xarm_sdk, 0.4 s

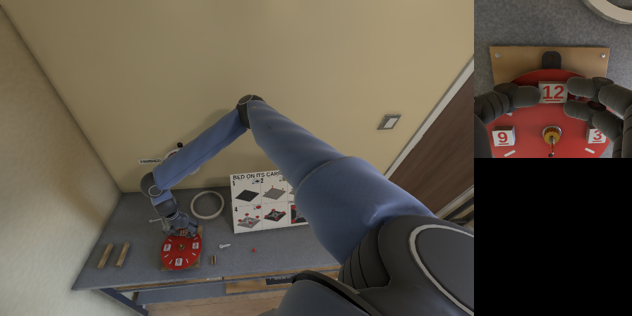R 612 -27 33, 3 -8 -100, -46 -88 6, 27, tips 0 -26 157, 15 24 158, -15 24 159. Base. Camera 127 -46 837, 67 -38 -63, -49 -87 0
arm.set_servo_cartesian([611.8, -26.6, 32.8, 176.5, -3.8, -27.4])
arm.set_gripper_position(151)
arm.move_thumb(0.0, -25.7, 156.9)
arm.move_index(15.2, 23.9, 157.8)
arm.move_middle(-15.2, 23.8, 159.4)
base.move(0.0, 0.0, 0.0)

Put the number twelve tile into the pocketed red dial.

arm.set_servo_cartesian([611.3, -27.0, 37.4, 176.4, -3.5, -27.9])
arm.set_gripper_position(63)
arm.move_thumb(0.0, -4.7, 146.9)
arm.move_index(15.2, 5.0, 152.1)
arm.move_middle(-15.2, 3.8, 151.4)
base.move(0.1, 0.1, 0.0)
